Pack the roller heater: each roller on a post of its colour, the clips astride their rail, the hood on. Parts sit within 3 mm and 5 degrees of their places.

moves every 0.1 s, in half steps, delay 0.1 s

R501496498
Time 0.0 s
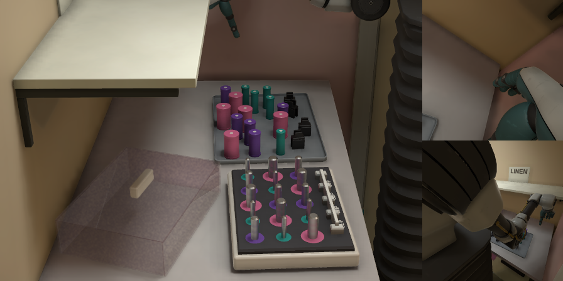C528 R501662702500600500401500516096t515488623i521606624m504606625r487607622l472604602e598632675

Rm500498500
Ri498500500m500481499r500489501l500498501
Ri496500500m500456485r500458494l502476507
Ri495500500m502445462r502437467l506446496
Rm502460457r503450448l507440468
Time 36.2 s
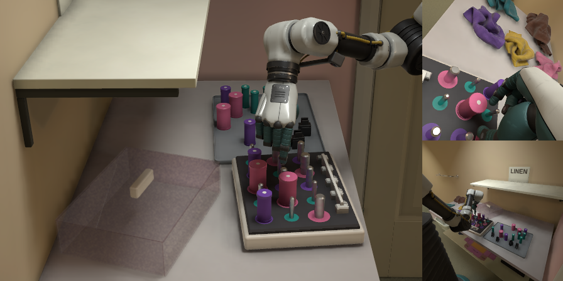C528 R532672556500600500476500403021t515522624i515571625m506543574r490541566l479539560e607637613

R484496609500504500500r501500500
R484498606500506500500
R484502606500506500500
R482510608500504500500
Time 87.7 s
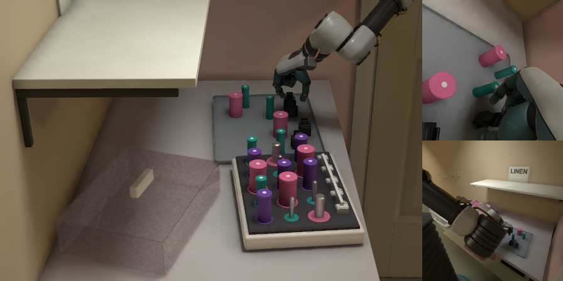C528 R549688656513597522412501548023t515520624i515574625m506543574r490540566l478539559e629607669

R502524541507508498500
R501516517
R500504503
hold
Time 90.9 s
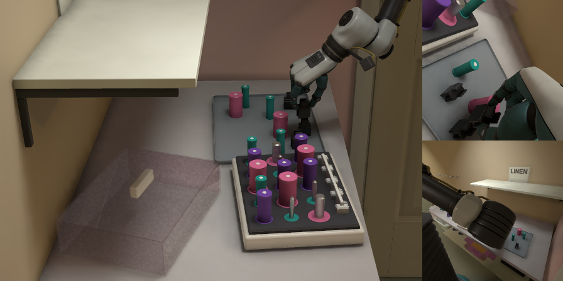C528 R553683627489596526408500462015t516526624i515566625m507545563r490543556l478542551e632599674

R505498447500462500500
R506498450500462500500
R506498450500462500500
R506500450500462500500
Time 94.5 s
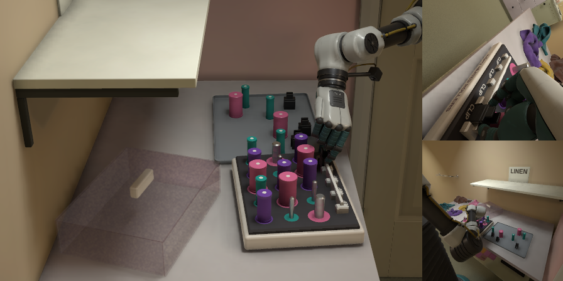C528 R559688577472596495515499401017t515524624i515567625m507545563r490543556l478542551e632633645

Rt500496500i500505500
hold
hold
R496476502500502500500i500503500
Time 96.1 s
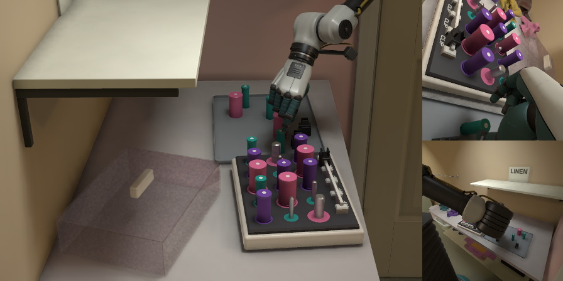C528 R539685614483599501458494410027t514518624i515576625m507544574r490539565l478539559e618600669

R459498580497538495500
R459498580497538495500
R457496582498538493500
R457496579498538493500
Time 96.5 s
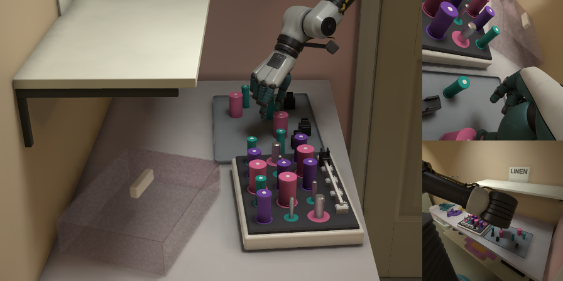C528 R530685632489599503434494425027t514518624i515576625m507544574r490540566l479540559e614594670

R457496579498538493500
R459498580495538493500
R457496582495538493500
R459496580498538493500
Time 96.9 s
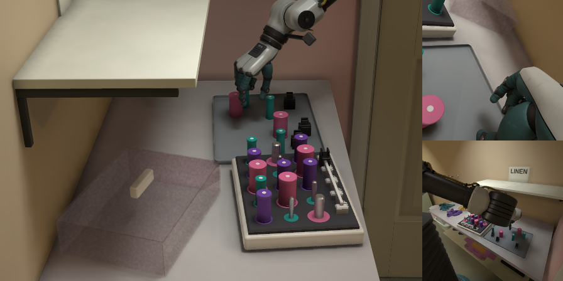C528 R521685649495600501416496446027t514518624i515576625m507544574r490540566l479540559e612597668

R460496579498538493500
R465496567497532495500
R473498551498524496500
R488498527500514497500
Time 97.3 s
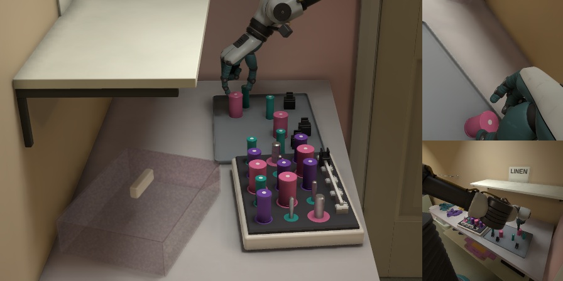C528 R513686664499600499405499467027t514518624i515576625m507544574r490540566l479540559e608603663

R498496509
hold
hold
hold
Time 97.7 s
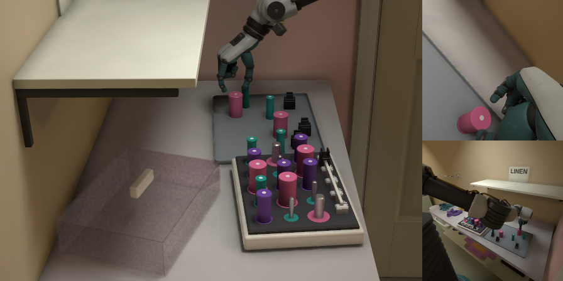C528 R513686665500600500405500470027t514518624i515576625m507544574r490540566l479540559e608604662

hold
R504496495
R504494495
hold
hold
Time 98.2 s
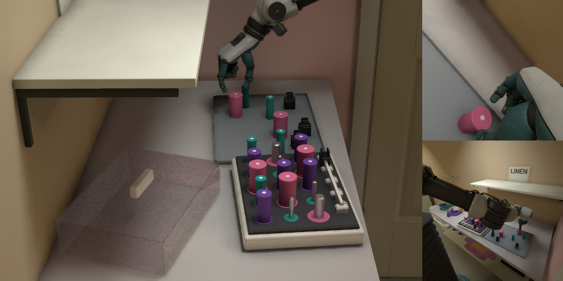C528 R513685665500600500405500470027t514518624i515576625m507544574r490540566l479540559e608603663

hold
R503508497
R503520497t501505500i500494500
R503528497i500490500
R503528497i500495500
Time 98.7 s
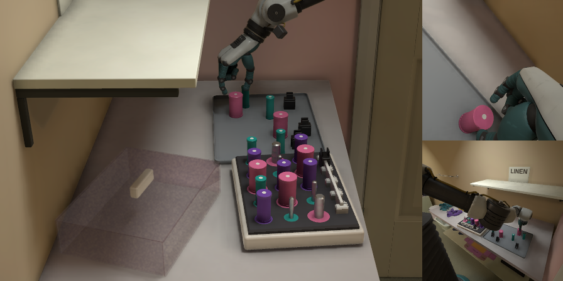C528 R513689665500600500405500470024t515520624i515573625m507544574r490540566l479540559e607607659

R504522495t500504500i500495500
R504514495t500505499i500496499
Rt500509498i501490498m500500497r500500497l500500498
R504496498t501514497i502487497
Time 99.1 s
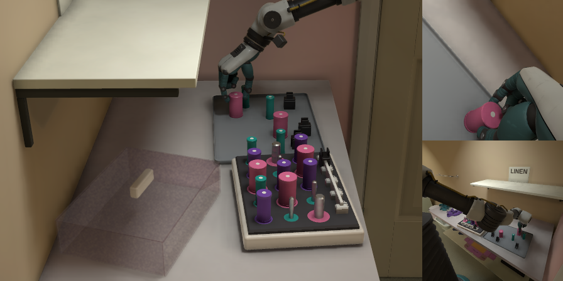C528 R513693665500600500405500470019t515522624i515569625m507544574r490540566l479539559e606610656

R504476495i502487497m500500497r500500497l501500497
R503456490t501515497i502486496m500500497r500500497
R507450470502496501500m500500497r500500497l501500498
R514460446502492501500m500500497r500500497l500500498
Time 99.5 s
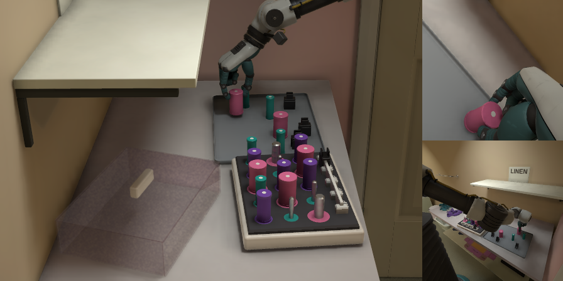C528 R513688664500600500405500469018t515523624i515568625m507544569r490540562l479540556e609605662

R523466420500490500500
R526468401500486500500t502515497m500500497r500501497l500500498
R528470393500484500500
R528470390498486499500m500500497l500501498
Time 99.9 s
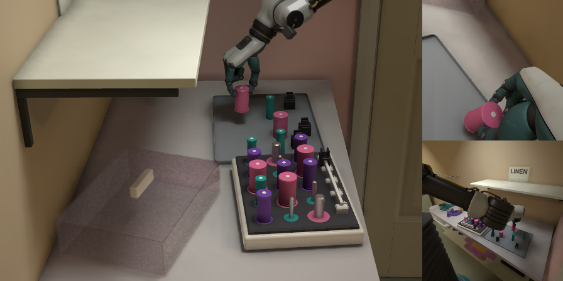C528 R517682647499600501408500461018t515523624i515568625m507544566r491540558l479540553e612599667

R528470390498486499500m500501498r499501498
R528470390500486500500
R528470393500486500500
R528470393498484499500m500501499r500502499l500501499
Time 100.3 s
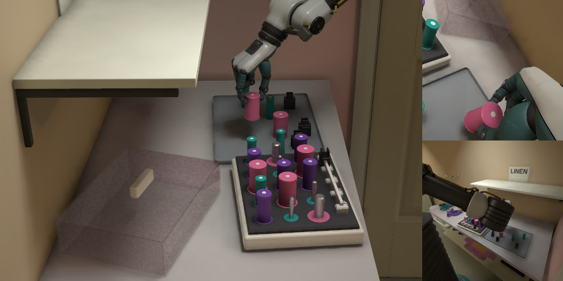C528 R523676624499600501413500451018t515523624i515568625m507545563r490541556l479541552e614603666

R525472393498484499500
R525472393500484500500
R526474391500486500500
R525478396500486500500
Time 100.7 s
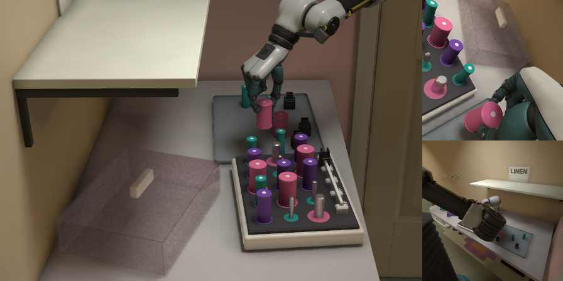C528 R528671602500600500419500442019t515523624i515568625m507546563r490543556l478542551e617619656

R521492413498488499500
R516502438498490499500
R508504465
hold
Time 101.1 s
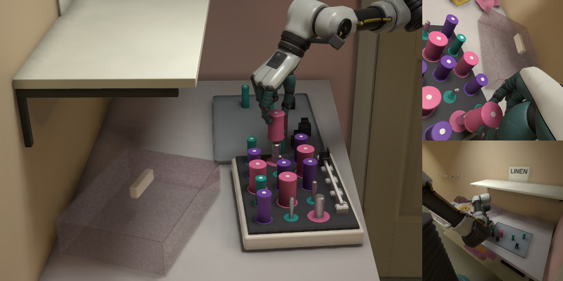C528 R532670585500600500424500436019t515523624i515568625m507546563r490543556l478542551e618631642

hold
hold
hold
hold
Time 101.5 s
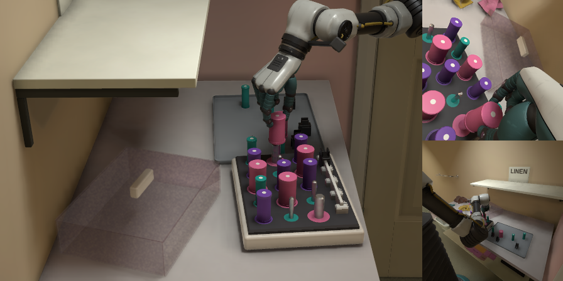C528 R532670585500600500424500436019t515523624i515568625m507546563r490543556l478542551e618631642

R501498498
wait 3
R500500497501500498500
R500502497503500497500
R500508497
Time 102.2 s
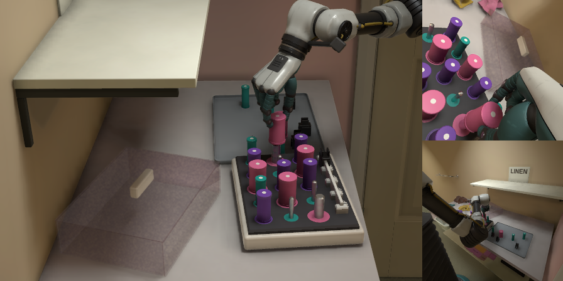C528 R532670585501600500424501436019t515523624i515568625m507546563r490543556l478542551e618631641

R501518498
R501528498
R501534498
R501536498
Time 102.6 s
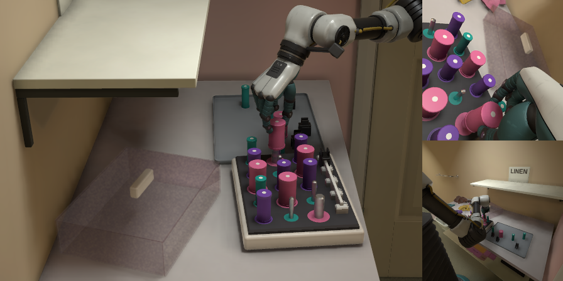C528 R532675585502600501424502436019t515523624i515568625m507546563r490543556l478542551e619634638

R501534498
R501526498
R501516498t501511498i501490498
R501506498t500504499i500497499
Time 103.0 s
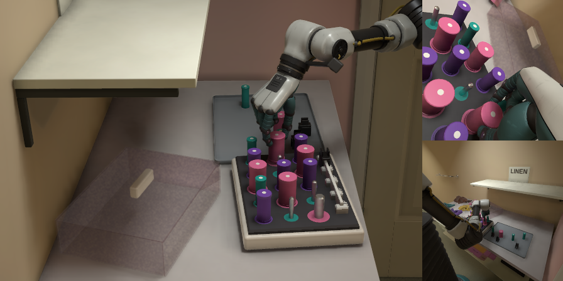C528 R532682585502600501424502436019t515523624i515568625m507546563r490543556l478542551e621636635

R501502498t500499500i500501500
Rt500497500i500503500
Rt500495500i500505500
Rt500495500i500506500m500499505r500498504l501498502
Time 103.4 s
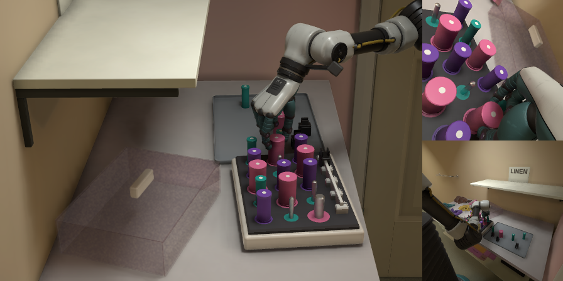C528 R532683585501600501424501436023t515521624i515571625m507546563r490543556l478542551e621636635

Rt500497500m500498507r500499504l501498505
R501494498m500498507r500498507l500499504
R500476500m499500506l500499503
R499456504t500506500i500496500m499500505r500499506l500499505
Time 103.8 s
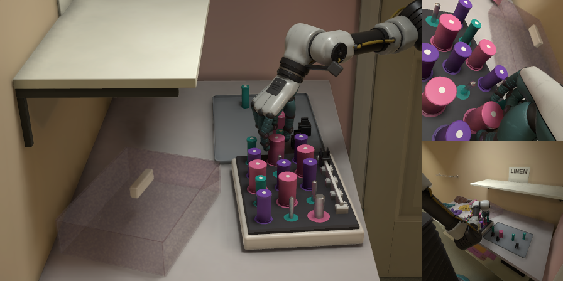C528 R532683585502600501424502436028t515517624i515576625m507543570r490541562l478540555e621636636

R499456517500502500500
R497472534500504500500i500496500m500500502r500500502
R494496550500506500500t500503500i500496500
R494518560500508500500i500498500l501500500
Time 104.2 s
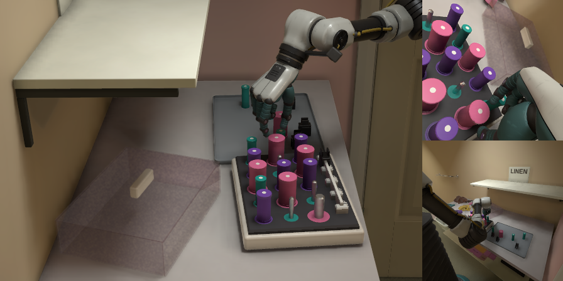C528 R531676590501600501422501437020t515523624i515572625m506543574r490540566l478539560e619629646

R494540563500508500500t501507499i501493499m500500498r500500498l501501498
R493548564500508500500t500502500i500498500m501500500r499500500l500500499
R491534576500510500500t500507499i500493499m500500499r500500499l500500499
R489512590500512503500t499497500i499501500m500500501r500500501l500500501
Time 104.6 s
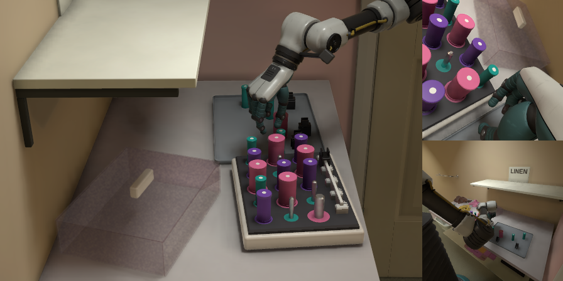C528 R530684604502600500419502442014t516527624i516568625m507543573r490540565l479539559e620622654

R487500599500512503500
R488498605500512500500
R487496609500514500500
R486496606502514501500
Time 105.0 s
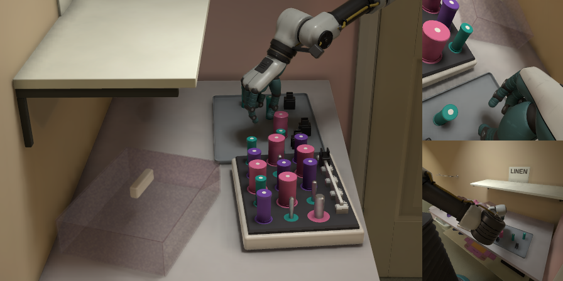C528 R527685626501600500414501449016t515524624i515568625m506543574r490540566l479539559e617606665

R488496607502514501500
R488496607502512501500
R488496607500512500500
R488496605500514500500
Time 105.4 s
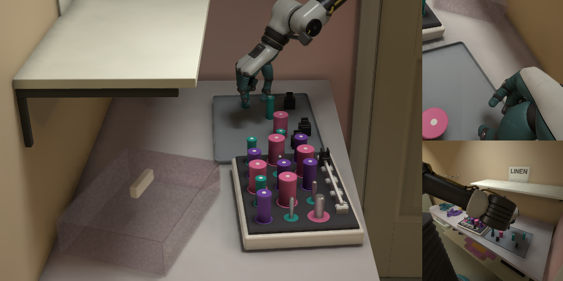C528 R523685649500600500409500458017t515524624i515568625m506543574r490540566l479539560e613594670

R489496606502514501500
R490496599502512501500
R490494583500510500500
R495496556500508500500
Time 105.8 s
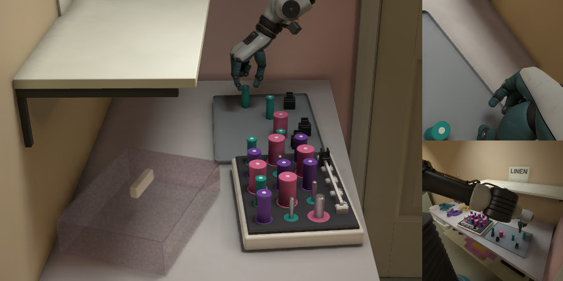C528 R520685672499600500406500467017t515524624i515568625m506543574r490540566l479539560e610594668

R501496527
hold
hold
R503494497
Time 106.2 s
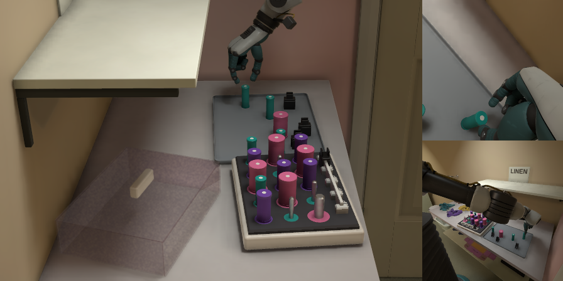C528 R520686678499600500405500469017t515524624i515568625m506543574r490540566l479539560e609595667

R501498498
R501506498
R504518495498502499500t501505500i500496500
R504526495t500501500i500499500
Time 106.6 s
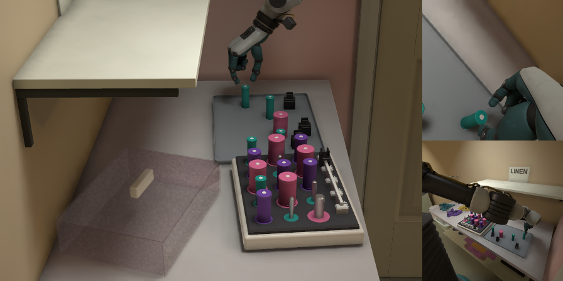C528 R520687678500600500405500469017t515524624i515568625m506543574r490540566l479539560e609599665

R502528494t501506499i501496499m500500499r500500499l500500499
R502522494t500503500i500497500m500500501r500500501l501500500
R504512495i500496501m500500501r500500501
R504502495t499502501i499499501l500500501
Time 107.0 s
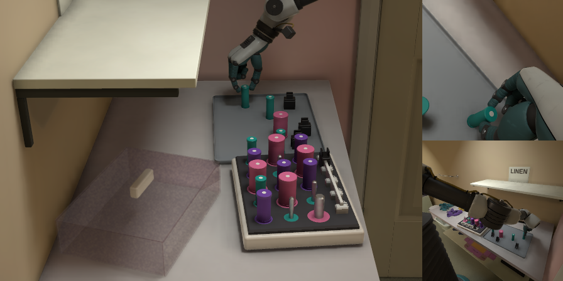C528 R520693678500600499405500470010t515529624i516565625m506543574r490540566l479539559e607605661

R503494497t500503500i500501500
R503470497t500502499i500496499m500500499r500500499
R502450494t501507498i501490497m500500497r500500497l500500498
R505452478503496500500t501511497i502485496l501500497
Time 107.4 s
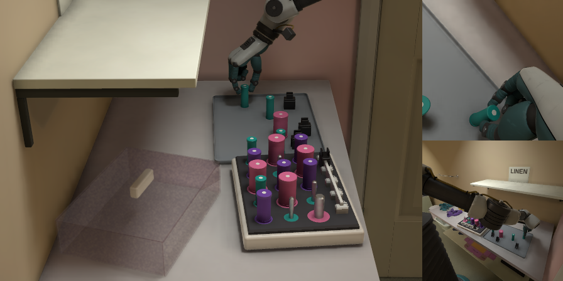C528 R520690678500600500405500470009t515530624i515564625m506543574r490540566l478539560e609600665

R507466454500494500500t501513496m500500497r500500497
R511480425500490500500t502514496m500500497r500500497l501501497
R514490402500488500500i502488496m500500497r500500497
R516494388500484500500i502487496m500500497r500500497l500500498
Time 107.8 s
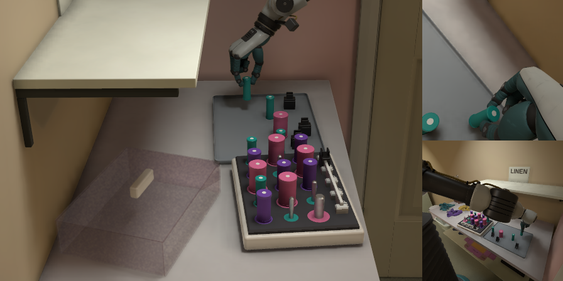C528 R521685667500600500406500465007t515531624i515562625m507544570r490540562l479540556e611592670

R514494384500484500500m500500497r500500497l500500498
R516494382500484500500
R516494385500486500500m500500497r500501497l500501498
R516490385500484500500
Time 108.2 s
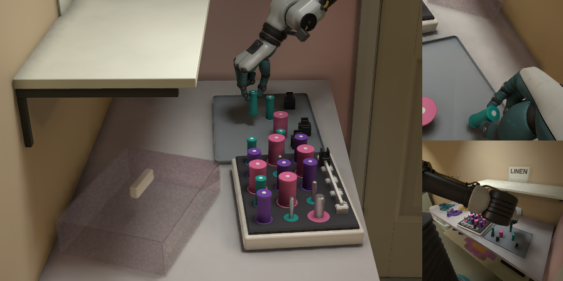C528 R524685643500600500411501454007t515531624i515562625m507544567r490540559l479540554e615598669

R514486387499484502500m500500497l500501498
R513478398499486502500m500501498r499501499
R512472411500488500500
R511464418500488500500
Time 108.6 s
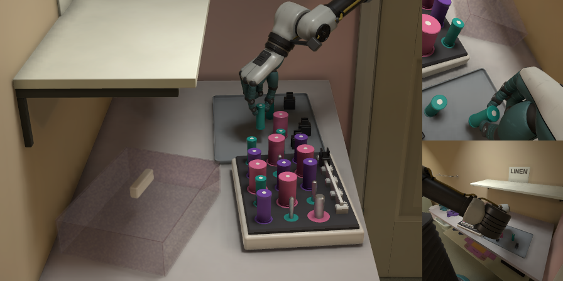C528 R527682621500600500417500445008t515531624i515562625m507544563r490541557l478541552e617608664

R510460420498488499500m500501499r500501499l500501499
R510456422498488499500
R509452427500490500500
R510444430500490500500
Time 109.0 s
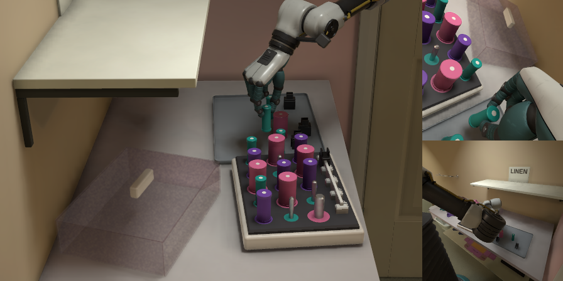C528 R529673604500600500422500438008t515531624i515562625m507545563r490542556l478542551e616614659

R508442431500490500500
R510458420500490500500
R512480408500488500500
R510498404500486500500
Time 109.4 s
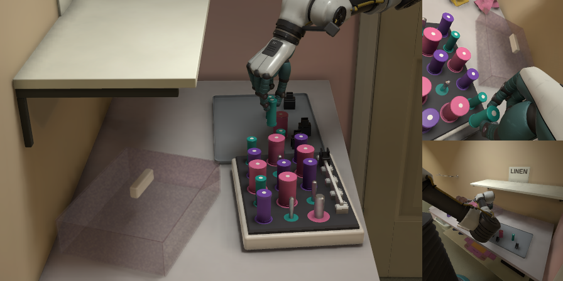C528 R531664588500600500426500432008t515531624i515562625m507545562r490542556l478542551e615626646

R509510411500488500500
R509524434500490500500
R507534461
R504524483500498500500
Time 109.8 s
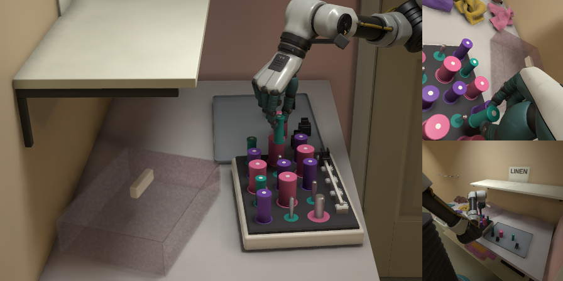C528 R533668572500600500432500426008t515531624i515562625m507545562r490542556l478542551e617638627

hold
hold
hold
R503500500499500502500
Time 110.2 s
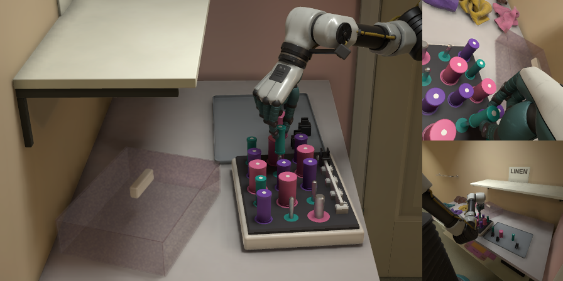C528 R533670571500600500433500426008t515531624i515562625m507545562r490542556l478542551e617638625

R503504500
R501510498
R501518498
R501526498
